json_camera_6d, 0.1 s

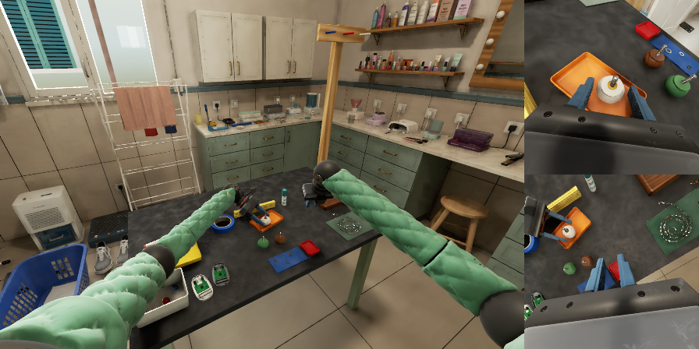R 199 116 900, -6 57 82, 99 -6 12, 22. L 11 218 1100, 77 64 0, -35 43 -83, 61. Camera 723, 0 -89 -46
{"right": {"position": [0.199, 0.116, 0.900], "rotation": [-0.120, -0.819, 0.561, 0.991, -0.065, 0.118], "gripper": 0.022}, "left": {"position": [0.011, 0.218, 1.100], "rotation": [0.531, -0.642, -0.553, -0.354, 0.425, -0.833], "gripper": 0.061}}

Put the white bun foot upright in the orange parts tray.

{"right": {"position": [0.198, 0.116, 0.900], "rotation": [-0.120, -0.819, 0.561, 0.991, -0.065, 0.118], "gripper": 0.022}, "left": {"position": [-0.005, 0.194, 1.095], "rotation": [0.531, -0.642, -0.554, -0.354, 0.426, -0.833], "gripper": 0.066}}
